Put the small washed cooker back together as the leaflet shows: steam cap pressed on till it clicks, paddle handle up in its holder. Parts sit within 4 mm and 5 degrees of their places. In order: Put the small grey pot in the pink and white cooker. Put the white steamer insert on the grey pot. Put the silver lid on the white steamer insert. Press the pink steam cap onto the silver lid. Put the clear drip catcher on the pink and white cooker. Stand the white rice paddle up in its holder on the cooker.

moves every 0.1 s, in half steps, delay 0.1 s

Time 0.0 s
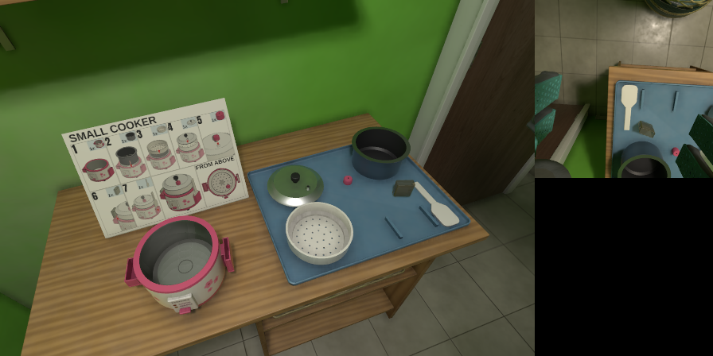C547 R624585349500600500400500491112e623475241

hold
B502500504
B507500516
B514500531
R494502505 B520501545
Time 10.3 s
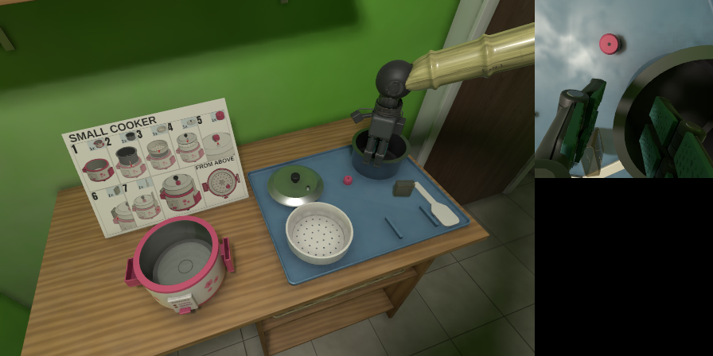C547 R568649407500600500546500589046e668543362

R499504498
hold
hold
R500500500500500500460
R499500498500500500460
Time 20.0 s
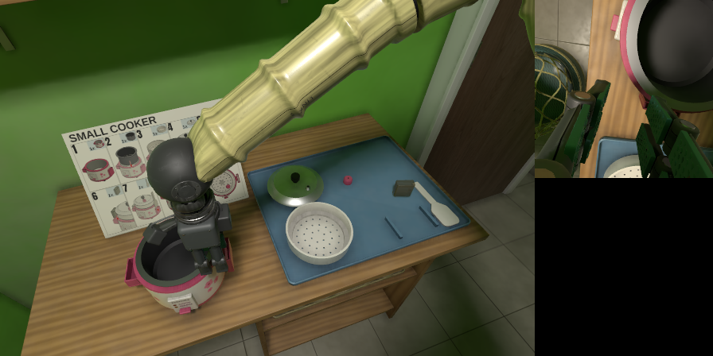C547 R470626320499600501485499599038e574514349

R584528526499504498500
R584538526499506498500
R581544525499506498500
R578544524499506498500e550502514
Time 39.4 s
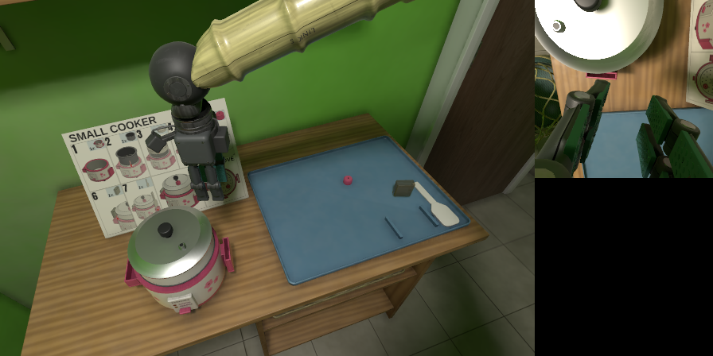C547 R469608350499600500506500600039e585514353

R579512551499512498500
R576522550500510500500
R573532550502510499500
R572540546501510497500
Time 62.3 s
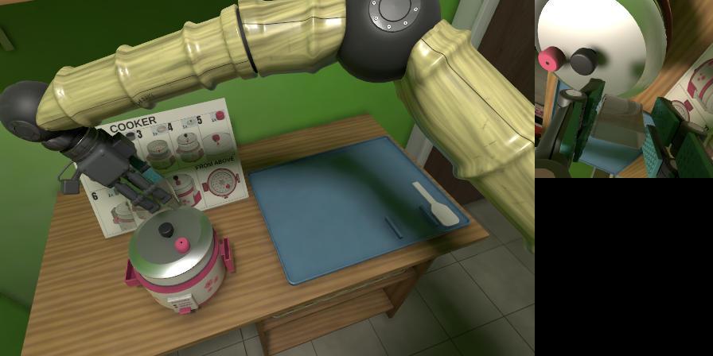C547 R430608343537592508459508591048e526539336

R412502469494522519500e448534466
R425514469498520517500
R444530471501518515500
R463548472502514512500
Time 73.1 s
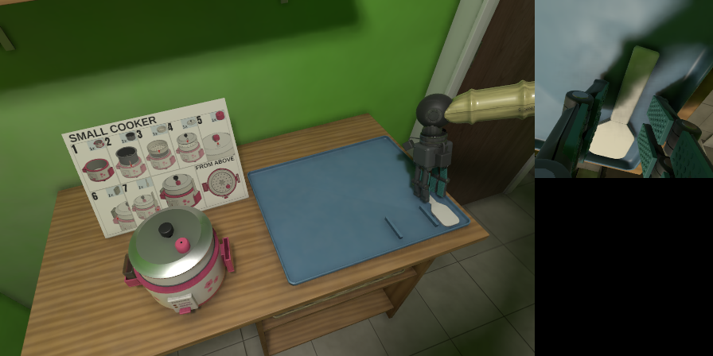C547 R605667388512593465595499531025e696569353

hold
hold
hold
R500490500
R497478499
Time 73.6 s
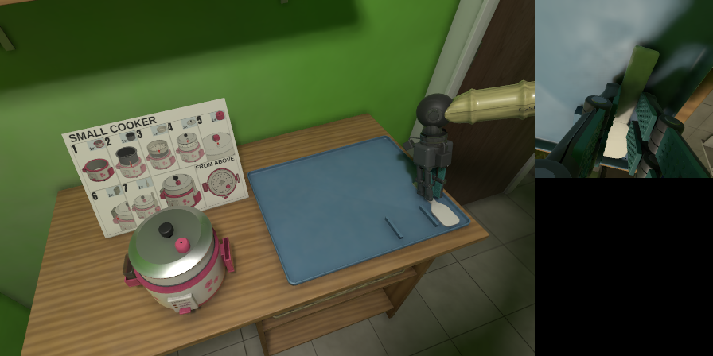C547 R605667388512593465595499531019e697569353

R488464495502498504500
R477456490504494507500
R452462482507488514500
R431470475513484520500
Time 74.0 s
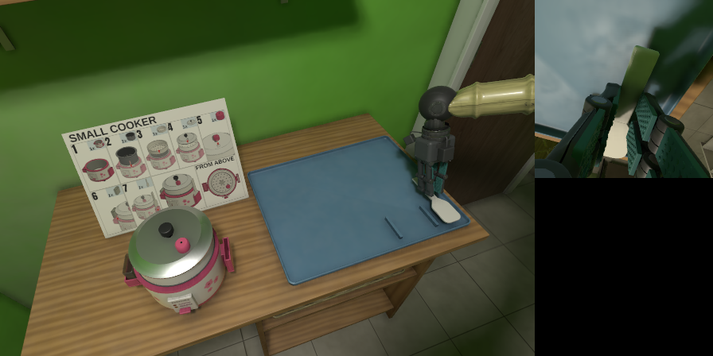C547 R602659386509594467594503534019e697568352

R419474470516482526500
R415474468515480528500
R415476468515480528500
R414478469515480528500
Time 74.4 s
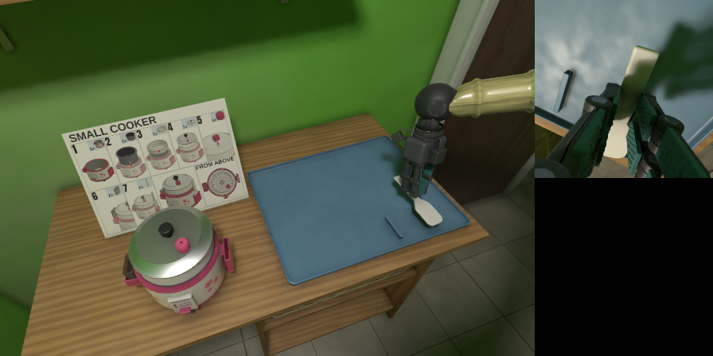C547 R584654380496598479586514549019e695565353

R414476469515480528500
R414476469515480528500
R415476468515480528500
R415476468516480530500
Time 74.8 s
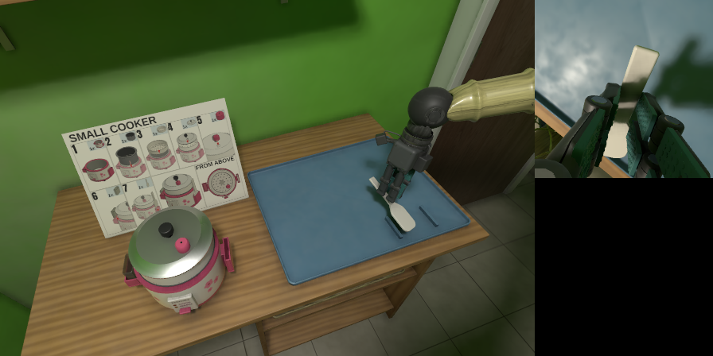C547 R566649373479597488574524563019e690561355

R414474469516480530500e481496515
R415476468515480528500
R413476467515480528500
R415476468515480528500
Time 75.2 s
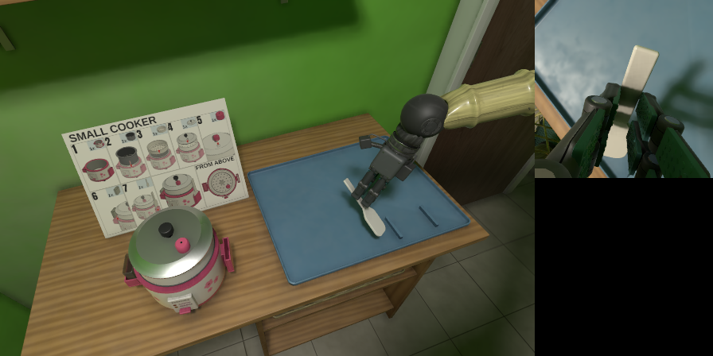C547 R547644366461592494557529577019e684557359

R415474468515480528500
R415476468515480528500
R415476468516480530500
R415474468516480530500
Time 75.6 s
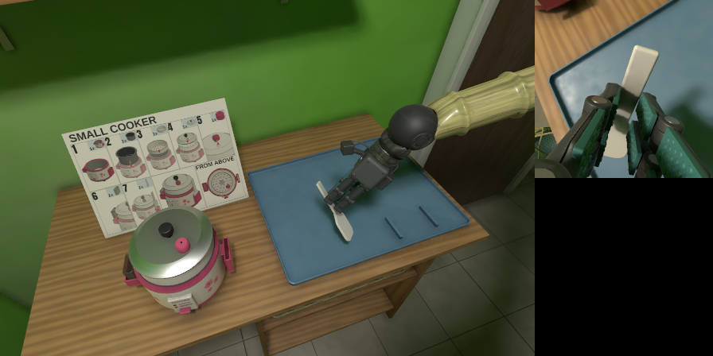C547 R529638359445583497539529587019e674553364

R415474468515480528500
R414476466515480528500
R414476466515480528500e444502527
R415474468515478528500e446516531
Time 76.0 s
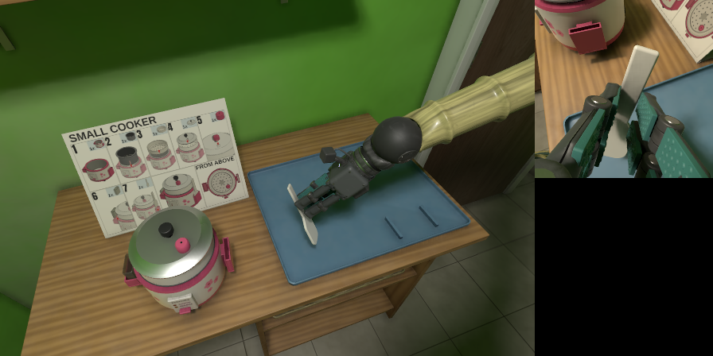C547 R510633352429570497519524595019e661550369

R416476469515478528500
R415476468515480528500
R415474468515480528500
R417474467516480530500
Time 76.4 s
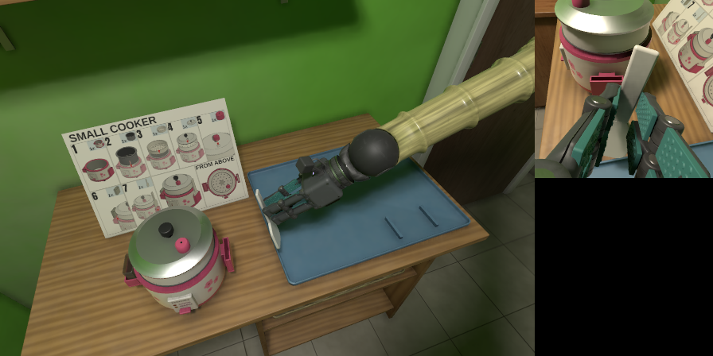C547 R491628344418556492500515599019e648557377

R421476469515480528500
R427478473514482527500
R443484478508486520500
R464490487505492513500
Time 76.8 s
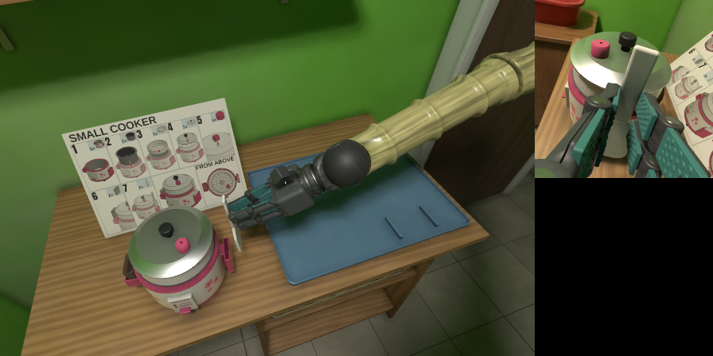C547 R475623338410541485484502599019e637571384

R484494495
R495498498502500504500
R499502498501500502500
R500500500
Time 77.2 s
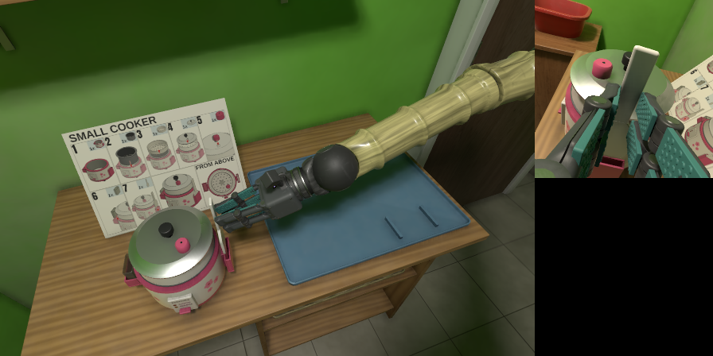C547 R472622337409538483482500598019e636575385

hold
hold
hold
R500502500
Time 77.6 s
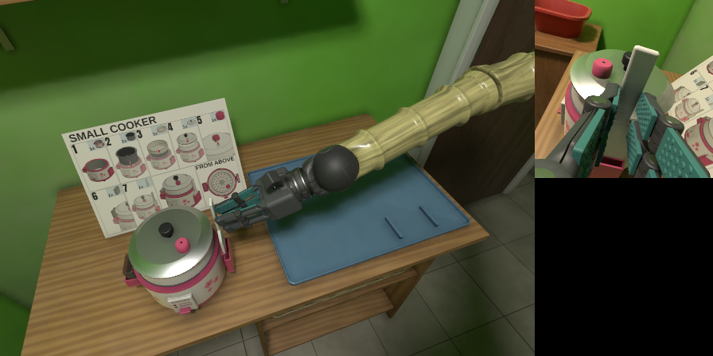C547 R472622337409537483482500598019e636575385

R502504499
R503504501
R503508501
R502514499
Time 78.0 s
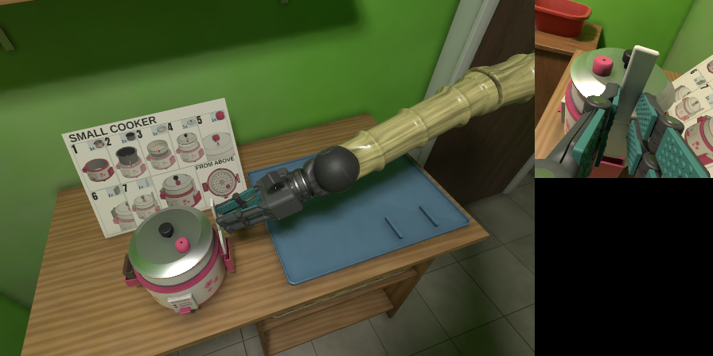C547 R472623337409537483482500598019e636576385

R500516500
R500514500
R500510500
R500508500
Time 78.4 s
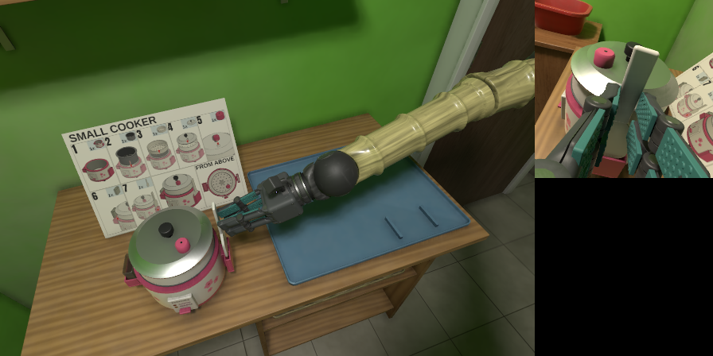C547 R472626337409537483482500598019e636579386

hold
hold
hold
R499506498
R499514498
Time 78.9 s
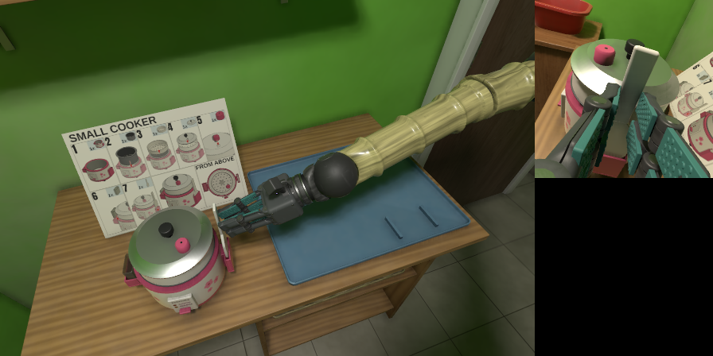C547 R472626337409537483482500598019e636580386

R499528498
R500538500
R500542500
R499538498
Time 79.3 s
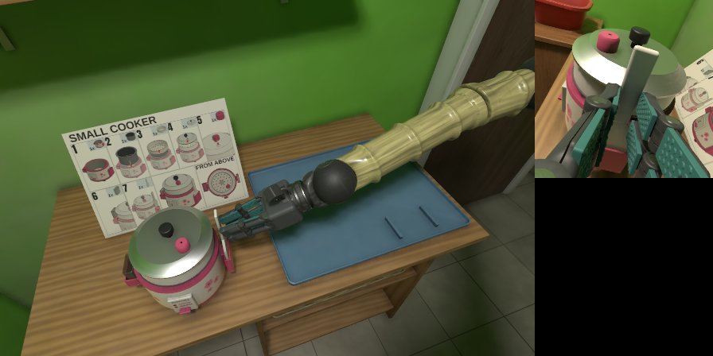C547 R472633337409537483482500598019e636588387

R501526497
R501514497
R500506500
hold
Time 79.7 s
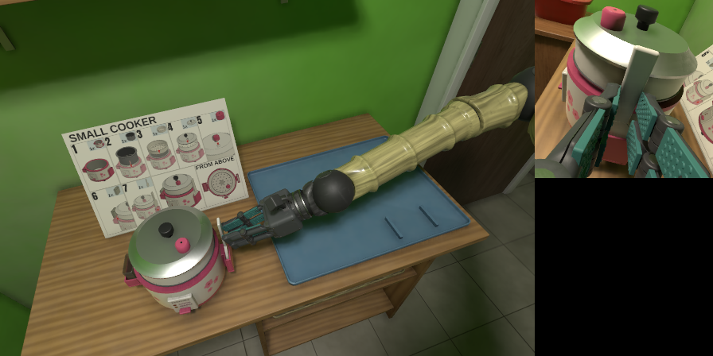C547 R473638337409537483482500598019e636592387

hold
hold
R499502498502500499517
hold
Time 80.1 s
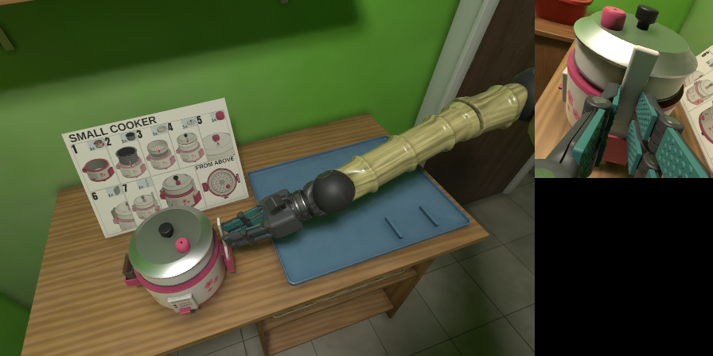C547 R473638337409537483482500598019e636592387

hold
hold
hold
hold
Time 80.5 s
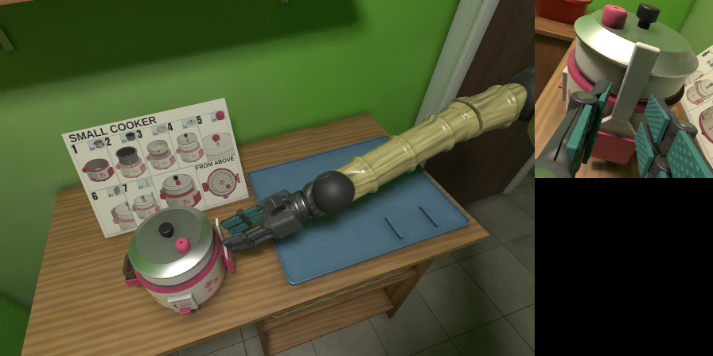C547 R472638337409537483482500598036e636592387

R505496502
R513492502
R527484504
R537476506
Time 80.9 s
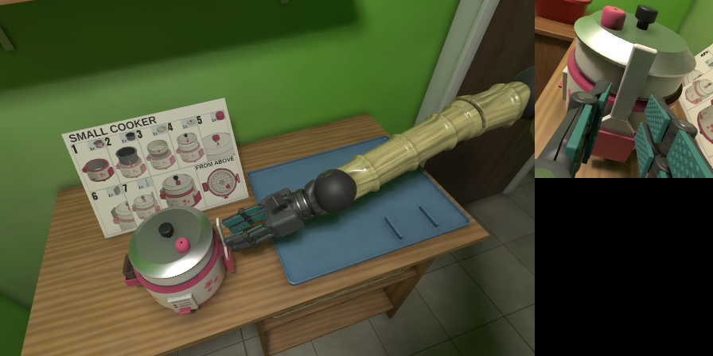C547 R475637337409537483482500598036e639590386

R540464508
R539458506500500500534
R537448506
R534442505
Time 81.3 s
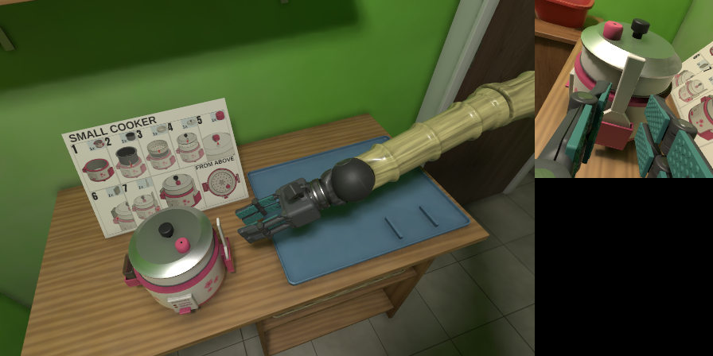C547 R484629339409537483482500598044e650579382

R530436505
R522438504
R515452503
R510470502
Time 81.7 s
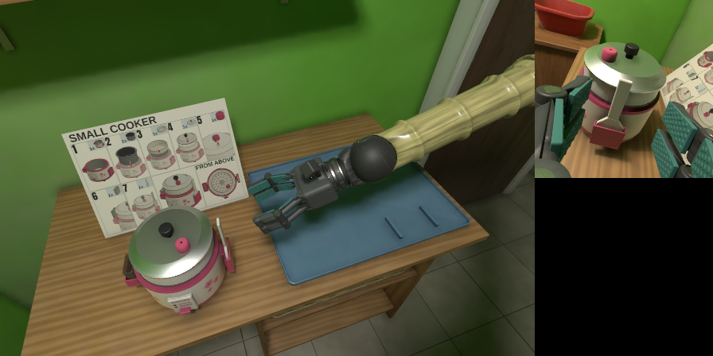C547 R490616340409537483482499598070e656562376

R503486501
R500496500
hold
hold
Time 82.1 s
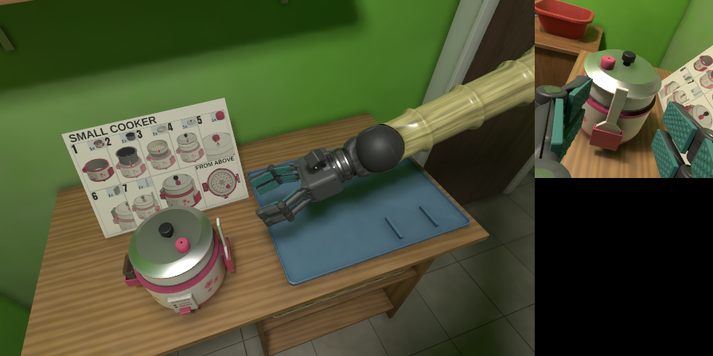C547 R491613340409537483482500598070e657559374

hold
hold
hold
hold
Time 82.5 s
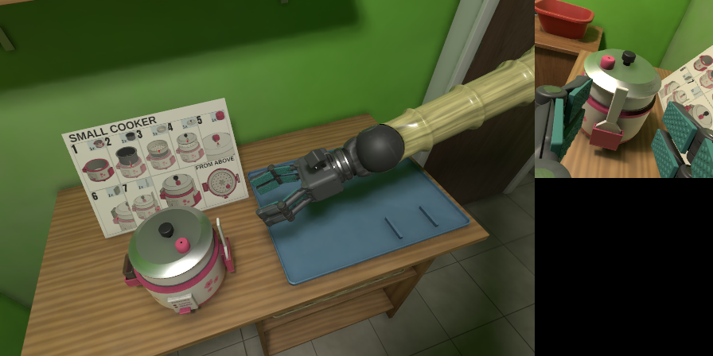C547 R491613340409537483482499598070e657559374

hold
hold
hold
hold
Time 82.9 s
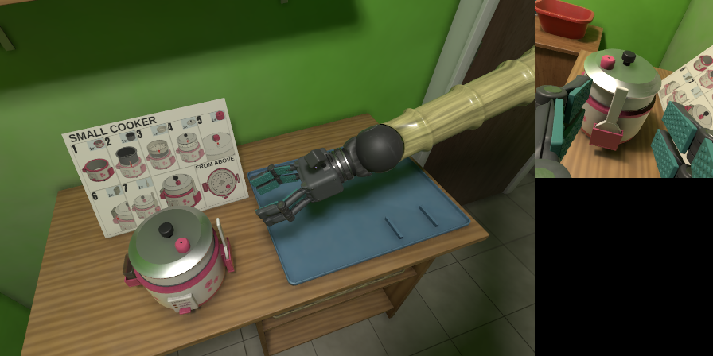C547 R491613340409537483482499598070e657559374

done
